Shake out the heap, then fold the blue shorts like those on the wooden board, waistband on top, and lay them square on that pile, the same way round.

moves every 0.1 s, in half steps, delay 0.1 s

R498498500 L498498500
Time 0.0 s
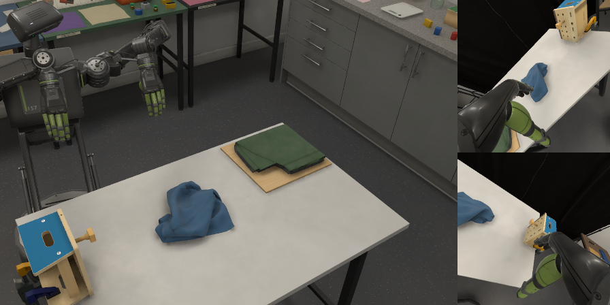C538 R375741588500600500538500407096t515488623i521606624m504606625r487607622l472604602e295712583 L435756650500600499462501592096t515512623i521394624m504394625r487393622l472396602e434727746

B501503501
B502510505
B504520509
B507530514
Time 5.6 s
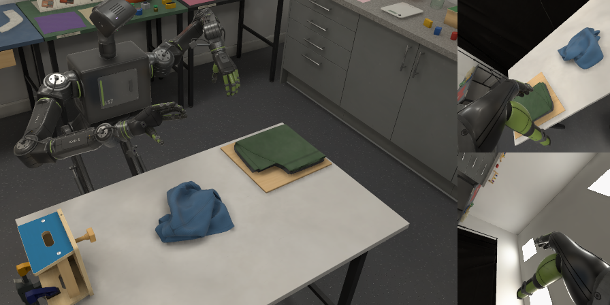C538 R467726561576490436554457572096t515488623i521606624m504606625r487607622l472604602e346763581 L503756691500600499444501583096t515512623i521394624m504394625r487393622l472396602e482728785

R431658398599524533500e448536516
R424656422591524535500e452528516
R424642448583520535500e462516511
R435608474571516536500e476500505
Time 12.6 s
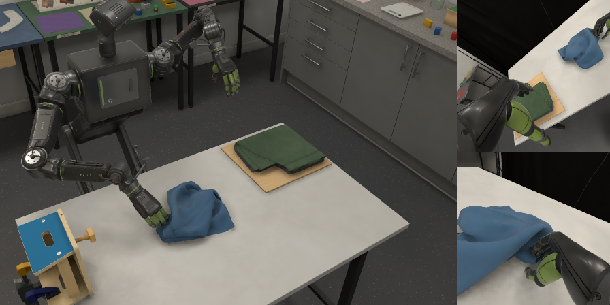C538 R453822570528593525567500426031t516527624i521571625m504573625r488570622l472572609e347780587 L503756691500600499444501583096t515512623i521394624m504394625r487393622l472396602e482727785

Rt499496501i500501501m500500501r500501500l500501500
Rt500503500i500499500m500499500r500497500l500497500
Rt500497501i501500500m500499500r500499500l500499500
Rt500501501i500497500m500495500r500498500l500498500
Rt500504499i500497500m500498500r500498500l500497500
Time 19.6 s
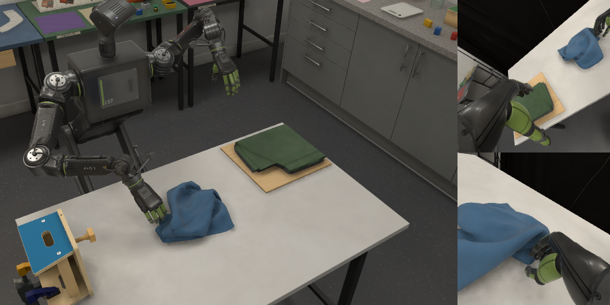C538 R452818570518597517567500426025t515527624i521567625m504567625r487567622l472569609e350776585 L503756691500600499444501583096t515512623i521394624m504394625r487393622l472396602e482727785

R500498502496500504500t500493500i500506500m500506500r500506500l500506500
R500498502496500506500
R498500502496500506500t500494500i500506500m500506500r500506500l500506500
R498500502494500504500t500496500
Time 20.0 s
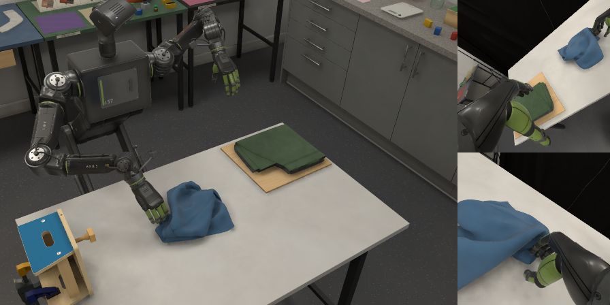C538 R452818570514598513567500426038t515520624i521573626m504574625r487574622l472576609e351776585 L503756691500600499444501583096t515512623i521394624m504394625r487393622l472396602e482727785

R500500502494500504500t500494500i500505500m500505500r500506500l500505500
R500498502496500506500i500504500m500504500l500504500
R500500502496500506500t500494500i500505500m500505500r500505500l501505500
R500500502496500504500
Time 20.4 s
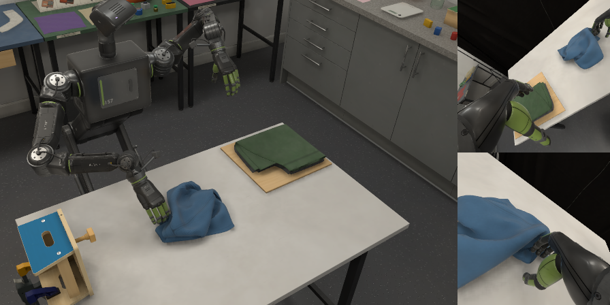C538 R452818571510599509567500426050t515514624i521579626m504579625r487580622l472582609e353775585 L503756691500600499444501583096t515512623i521394624m504394625r487393622l472396602e482727785

R500504502496500502500
R500506500
R500512500
R500516502
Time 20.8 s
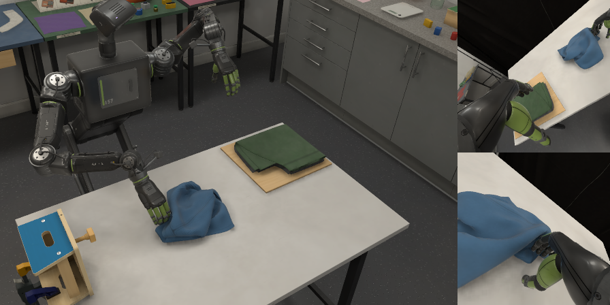C538 R453819571508599507567500426057t515511624i521582626m504583625r487583622l473585609e355775585 L503756691500600499444501583096t515512623i521394624m504394625r487393622l472396602e482727785

R500520502
R500520502
R500514500
Ri500501500
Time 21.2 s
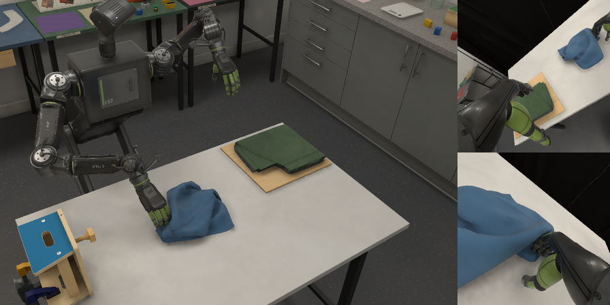C538 R453823571508599506567499426057t515511624i521582626m504583625r487583622l473585609e355778586 L503756691500600499444501583096t515512623i521394624m504394625r487393622l472396602e482727785

hold
hold
Rt500501500i500500499r500496500l500496500
Rt500507500i500497500m500498500r500494500l500494500
Rt500501500i500499500m500499500r500498500l500498500
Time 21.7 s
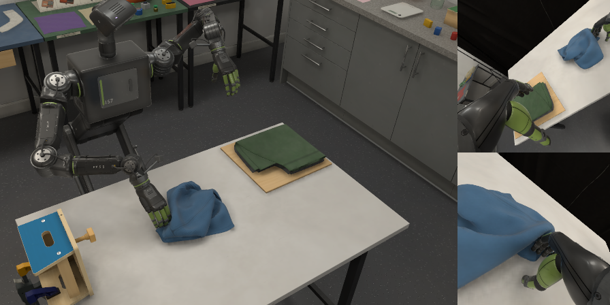C538 R453823571508599506567499426057t515511624i521582625m504582625r487581622l473583610e355778586 L503756691500600499444501583096t515512623i521394624m504394625r487393622l472396602e482727785

Rt501507499i500496500m500498499r500496500l500497500
R500502500502500502500t500499500i500499500m501500500r500499500l500499500
Rt500506500i500497500m500498500r500497500l500497500
R498502500t500499500i500498500r500502500l500502500
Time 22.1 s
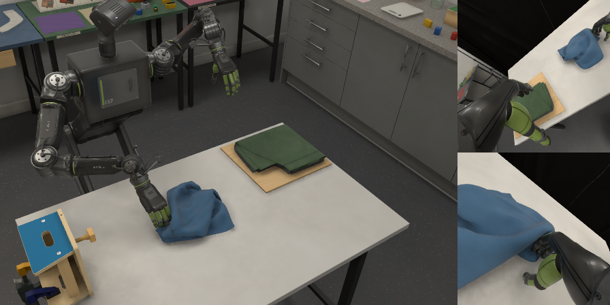C538 R454823571508599506567499426051t515515624i521580625m504581625r487577622l473579609e355778586 L503756691500600499444501583096t515512623i521394624m504394625r487393622l472396602e482727785

Rt500506499i500497500m500499500r500498500l500498500
R498502498t499500500i500497500m500496500r501500500l500500499
Rt500507499i500496500m500498500r500497500l500497500
Rt500498500i500498500m500497500r500501500l500501500
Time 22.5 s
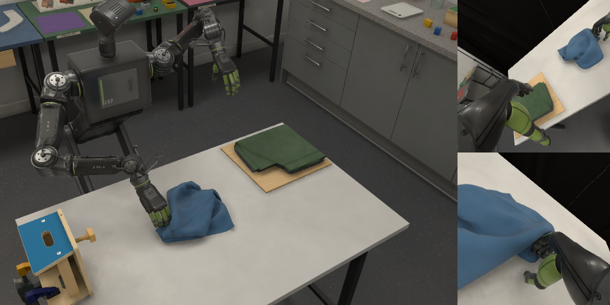C538 R454823571508599507567499426045t515519624i521578625m504578625r488577622l473578609e355778586 L503756691500600499444501583096t515512623i521394624m504394625r487393622l472396602e482727785

R498504500t501505500i500497500m500499500r500497500l500497500
Rt500499501m500496500r500499500l500499500
R498502500t501506500i500497500m500498500r500496500l500497500
Rt500498500i500498500m500497500r499500500l500501500
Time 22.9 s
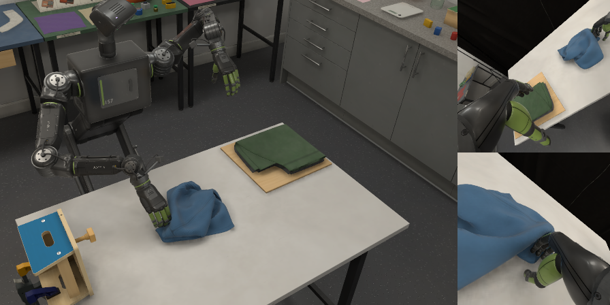C538 R454823571508599506567499426040t515521624i521576625m504577625r488575622l473576609e356778586 L503756691500600499444501583096t515512623i521394624m504394625r487393622l472396602e482727785

Rt500505499i500497500m500499500r500497500l500497500
Rt500499500m500496500r500499500l500499500
R498502500t500506499i500497500m500499500r500497500l500497500
Rt501513497i500493499m500496499r500498500l500497500
Rt500500501i500499500m500499500r500497500l500497500
Rt500503500i500496500m500497500r500497500l500497500
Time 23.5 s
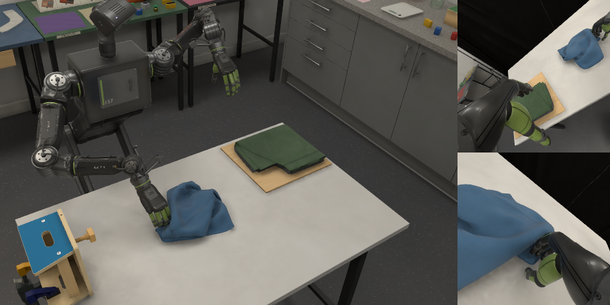C538 R454823571508599507567500426030t516529623i521571625m504574625r487571622l473573609e356778586 L503756691500600499444501583096t515512623i521394624m504394625r487393622l472396602e482727785

Rt499495502i500501501m500501501
R498502498t500505499i500496500m500498500r500498500l500498500
Rt500497501i500498500m500496500r501500500l500499500
Ri500498500
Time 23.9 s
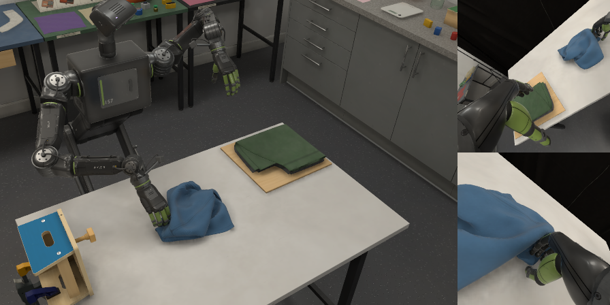C538 R454823571508599507567500426029t515528624i521570626m504574625r487568622l472570609e356778586 L503756691500600499444501583096t515512623i521394624m504394625r487393622l472396602e482727785

Rm500496500r500501500
Rt500505499i500497499m500499500r500497500l500497500
Rt501515496i500493498m500497499
Rt500501500i500498500m500495500r500498500l500499500
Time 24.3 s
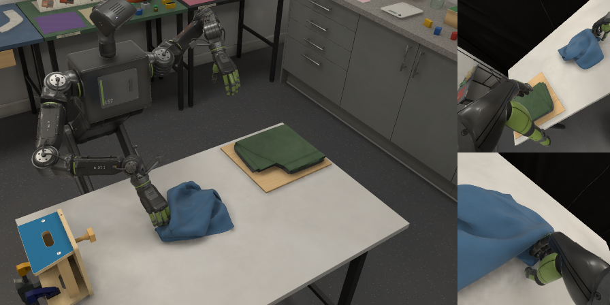C538 R454824570508599507567500426028t515527624i521568625m504571625r488568622l472570609e356778586 L503756691500600499444501583096t515512623i521394624m504394625r487393622l472396602e482727785

Rm500496500
Rt499494502i500499501m500496500r500498500l500498500
R498502498m500495500l500498500
Rt500505499i500498500m500499500r500496500l500496500
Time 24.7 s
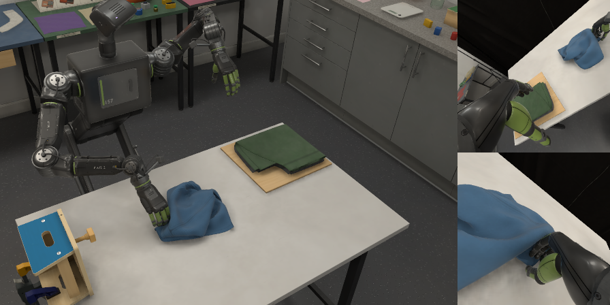C538 R454824570508599507567500426021t515530624i521564625m504567625r488565622l472567609e356778586 L503756691500600499444501583096t515512623i521394624m504394625r487393622l472396602e482727785

Rt500501500i500499500m500498500r499500500l500499500
Rt500506498i500497499r500496500l500496500
Rt500500501i500498500m500496500r500499500l500499500
Rt501506498i500496499m500499499r500496500l500497500
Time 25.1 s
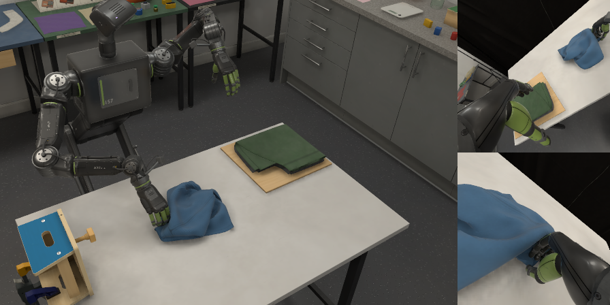C538 R454824570508599507567500426016t515533624i521562625m504565625r487562622l472564609e356778586 L503756691500600499444501583096t515512623i521394624m504394625r487393622l472396602e482727785

Rt502515495i500491497m500496498l500498500
Rt500501500i500499500m500499500r500497500l500497500
Rt500505499i500497499m500498500
Rt499492504i500502502m500498502r500501500l501501500
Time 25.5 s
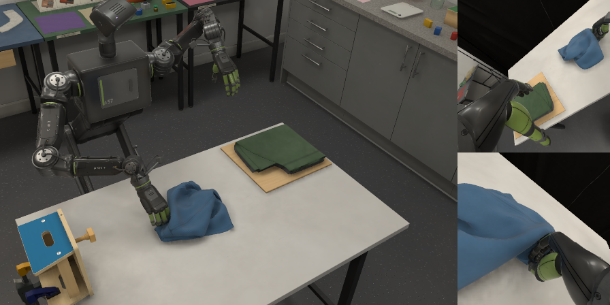C538 R454824570508599507567500426002t516543621i521557624m504561624r487558622l472561609e356778586 L503756691500600499444501583096t515512623i521394624m504394625r487393622l472396602e482727785

Rt500502500i500499500m500499500r500499500l501499500
Rt501513495i499493498m500496499r500498500l500498500
Rt500497501i500502501m500498500r500501500l500501500
Rt499494502i500501501m500497501r500499500l500499500
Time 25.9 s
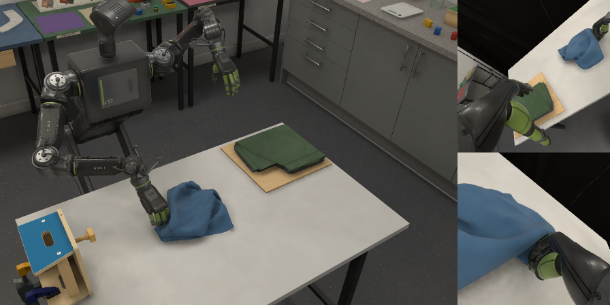C538 R454824570507599507567500426000t516545621i521555624m504558624r488557622l472559609e356778586 L503756691500600499444501583096t515512623i521394624m504394625r487393622l472396602e482727785

Rt500500501i500499500m501500500r500497500l500497500
Rt501514495i500494498m500497498r500496500l500496500
Rt500502501i500498501m500495500r500495500l500495500
Rt500499502m500497501r500495500l500495500
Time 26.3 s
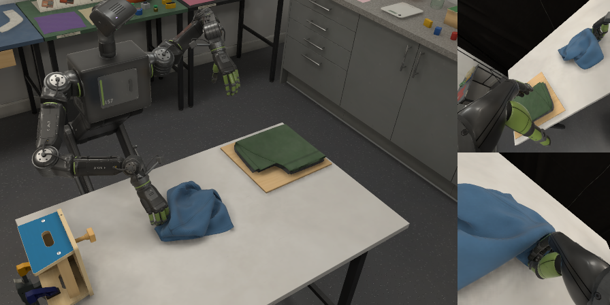C538 R454824570507599507567500426000t515546622i521555624m504556624r487554622l472556609e356778586 L503756691500600499444501583096t515512623i521394624m504394625r487393622l472396602e482727785

Rt500498502i500497500m500497501r500495500l500494500
Rt500504500i500495500m500495500r500495500l500495500
hold
Rt500505500i500494499m500495500
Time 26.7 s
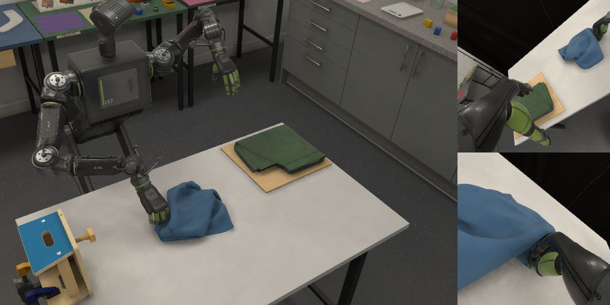C538 R454824570508599507567500426000t514542625i521553626m504552626r487548622l472550610e356778586 L503756691500600499444501583096t515512623i521394624m504394625r487393622l472396602e482727785

Rt501507498i500494498m500498499
Rt503520492i499488495m501494497
Rt504532485i498481491m501490495
Rt505532484i497480491m501490495
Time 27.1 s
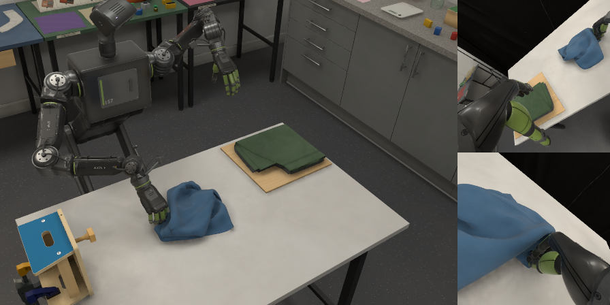C538 R454824570508599507567500426000t514547624i522551626m504550625r487547622l472549609e356778586 L503756691500600499444501583096t515512623i521394624m504394625r487393622l472396602e482727785

hold
hold
hold
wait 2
R496490498
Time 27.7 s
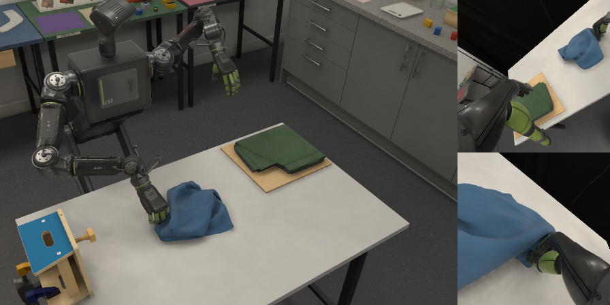C538 R454824570507599507567500426000t514549623i523550626m505550626r487547622l472549609e356778586 L503756691500600499444501583096t515512623i521394624m504394625r487393622l472396602e482727785

R494480498
R494472498e494482492
R492470498
R492470498
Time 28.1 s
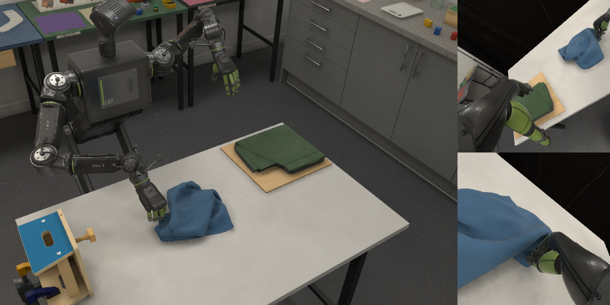C538 R453820570507599507567500426000t514549623i523550626m505550626r487547622l472549609e355776585 L503756691500600499444501583096t515512623i521394624m504394625r487393622l472396602e482727785

R494474498
R496484498
Rt501494501i498501500m499501500r500504500l500504500
hold
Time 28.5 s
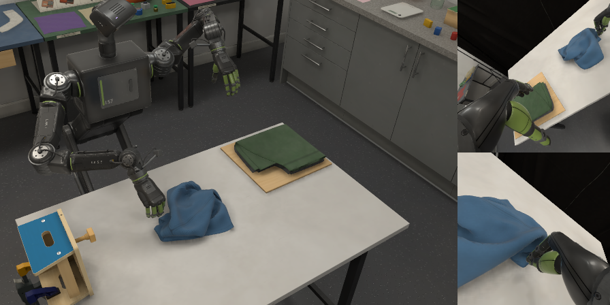C538 R452816570507599507567500426000t514549624i523550626m505550626r487547622l472549609e355773584 L503756691500600499444501583096t515512623i521394624m504394625r487393622l472396602e482728785

hold
Rt501506498i500494498m499498499
Rt501507497i500494498
Rt501501499i500497499m500500499
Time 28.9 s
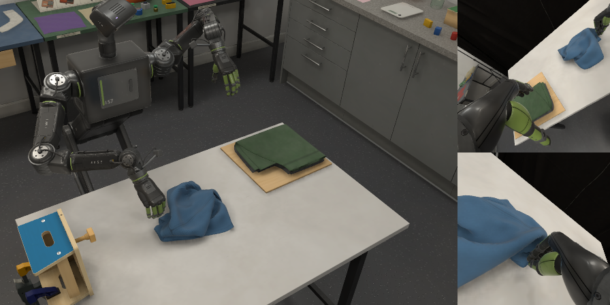C538 R452816570507599507567500426000t514545624i521552626m504550626r487551622l472553609e355773584 L503756691500600499444501583096t515512623i521394624m504394625r487393622l472396602e482728785

Rt501497500i500499500m500501500
Rt501498500i500498499
Rt501500499
hold
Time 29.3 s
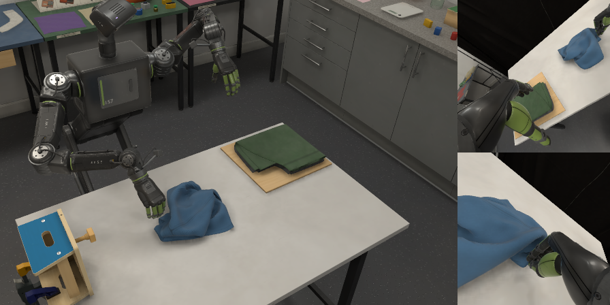C538 R452816570507599507567500426000t514545623i522552626m503550625r487551622l472553609e355773584 L503756691500600499444501583096t515512623i521394624m504394625r487393622l472396602e482728785

Rt500501499
R498494496500502498500
R494486492498504498500t500497500i500502500m500503500r500503500l500503500
R492478490498508498500t500489501i501509501m499507500r500507500l501506500
R494476490498508498500t500487502m499508501r500509500l500508500
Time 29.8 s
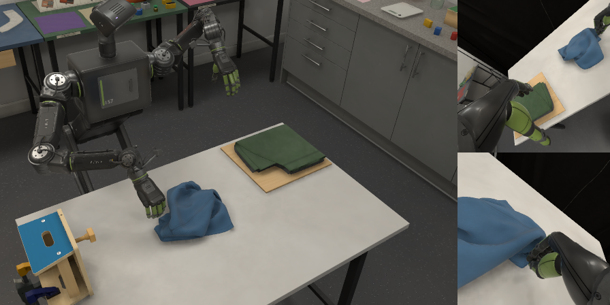C538 R452814569508599506566499425000t513544622i523552626m503551625r487552622l472553609e354773584 L503756691500600499444501583096t515512623i521394624m504394625r487393622l472396602e482728785

R494478490498508498500t501488501i500511500m500511500r500507499l500507500
R494478490498508498500i499506500m501507500r500507500l500506500
R496480490498508500500t501494500i498506499m501507499r500507500l501507500
R496482490498508500500m501504500l500506500
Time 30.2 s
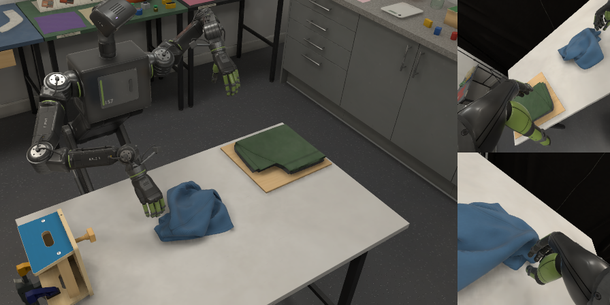C538 R451810567510599504561497421018t514530624i523563626m503563625r487561621l472562609e354771584 L503756691500600499444501583096t515512623i521394624m504394625r487393622l472396602e482728785

R498482490498510498500t500495501i499505500m500506500r500506500l500507500
R498484492498510498500i500504500m500504500
R498488494498508498500t501495500i500505500m500505500r500506500l500506500
R498490494498508498500
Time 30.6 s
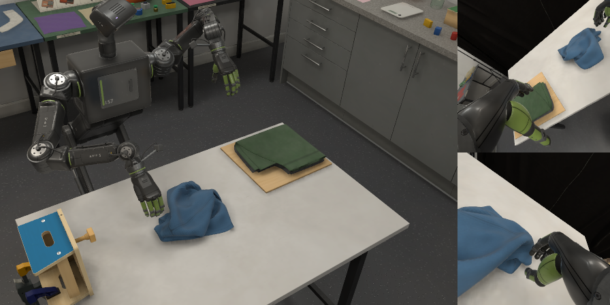C538 R451806564511599502555495417029t514525624i521569626m504569625r487569622l472571610e355770583 L503756691500600499444501583096t515512623i521394624m504394625r487393622l472396602e482728785

R498492494498508498500t500494500i500505500m500505500r500506500l500506500
R500494494498508498500t500496500
R502496494498508500500t500494500i500505500m500506500r500505500l500505500
R502498494498508500500t500496500
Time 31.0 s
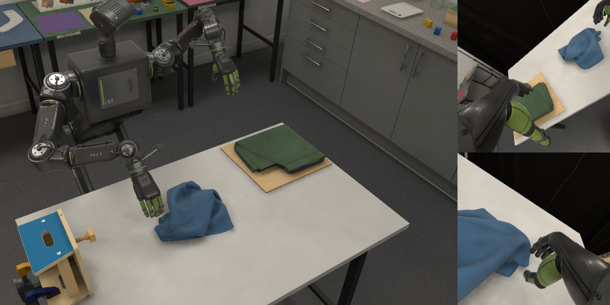C538 R451805563512599499550493414040t515519624i521574626m504574625r487575622l472577610e356770583 L503756691500600499444501583096t515512623i521394624m504394625r487393622l472396602e482728785

R504498496498508500500t500495500i500506500m500505500r500505500l500505500
R504498496498508500500t500496500
R504500496498508502500t500495500i500506500m500505500r500505500l500505500
R506500498498510502500t500496500
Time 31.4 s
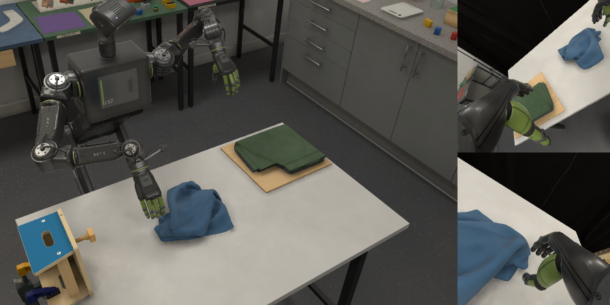C538 R452804562512599497545492411051t515514624i521580626m503580625r487580622l472582610e358770584 L503756691500600499444501583096t515512623i521394624m504394625r487393622l472396602e482728785

R508500498496510500500t500494500i500505500m501506500r500505500l500505500
R508500498496508500500t500496500r500504500
R506500498498508500500t500495500i500505500m500505500r500506500l501503499
R506500498498508500500l501503499
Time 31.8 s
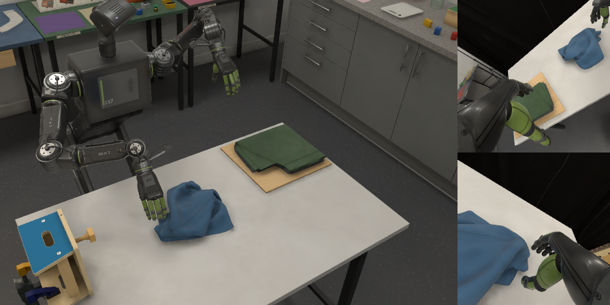C538 R454805561511599494538490408063t515508624i521586626m504586625r487586622l472589609e362770584 L503756691500600499444501583096t515512623i521394624m504394625r487393622l472396602e482728785

R506500498498508502500t500494500i500505500m500505500r500505500l500505498
R506500500498508502500
R504502502498510500500t500494500i500505500m500506500r500505500l499506498e516492501
R504502502496510500500m500504500
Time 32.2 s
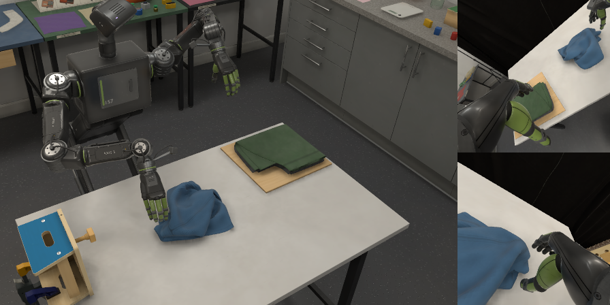C538 R456805561509599492533489406074t515502624i521591626m504591625r487592622l473591609e366770585 L503756691500600499444501583096t515512623i521394624m504394625r487393622l472396602e482728785

R504502502
R502508502500502500500l500502499
R500514500
R500518500
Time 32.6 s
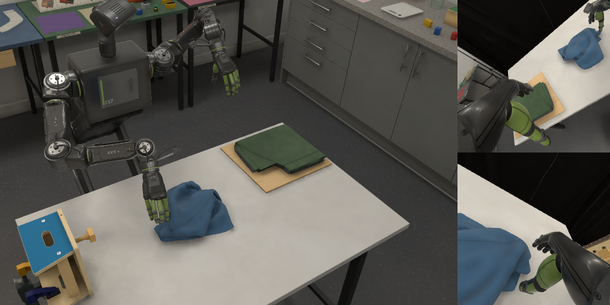C538 R457806561509599490528488405082t515498624i522594626m504595625r487595622l472595607e368770586 L503756691500600499444501583096t515512623i521394624m504394625r487393622l472396602e482727785

R500524502
R500530502
R500534502
R500538502
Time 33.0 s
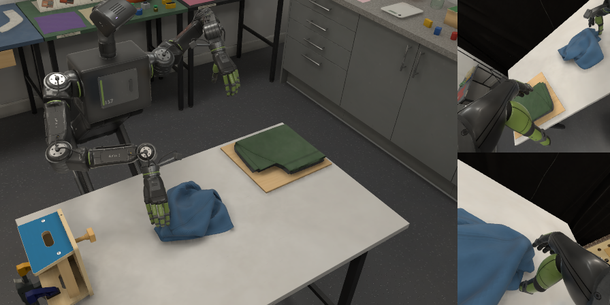C538 R458812561509599490528488405082t515498624i522594626m504595625r487595622l473594607e368772587 L503756691500600499444501583096t515512623i521394624m504394625r487393622l472396602e482727785

R500540502
R500540502
R498534502
R498516500i499500500
